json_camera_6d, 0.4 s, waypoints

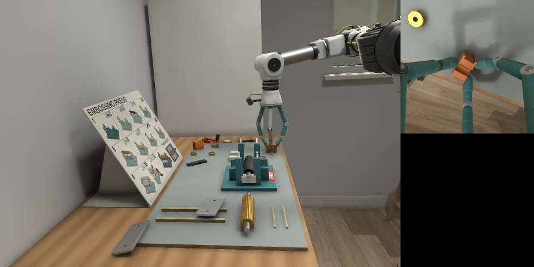R 262 42 1258, 6 97 23, 27 -24 93, 24, tips 0 -21 199, 15 10 199, -14 9 199. Base. Camera 379, -6 -97 -23
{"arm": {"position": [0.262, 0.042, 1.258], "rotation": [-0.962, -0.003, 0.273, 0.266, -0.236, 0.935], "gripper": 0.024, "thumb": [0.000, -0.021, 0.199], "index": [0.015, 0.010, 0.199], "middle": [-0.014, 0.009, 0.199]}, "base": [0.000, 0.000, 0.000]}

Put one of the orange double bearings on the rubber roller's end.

{"arm": {"position": [0.247, 0.015, 1.229], "rotation": [-0.964, 0.018, 0.265, 0.254, -0.232, 0.939], "gripper": 0.009, "thumb": [0.000, -0.015, 0.198], "index": [0.014, 0.006, 0.199], "middle": [-0.011, 0.005, 0.198]}, "base": [0.000, 0.000, 0.000]}
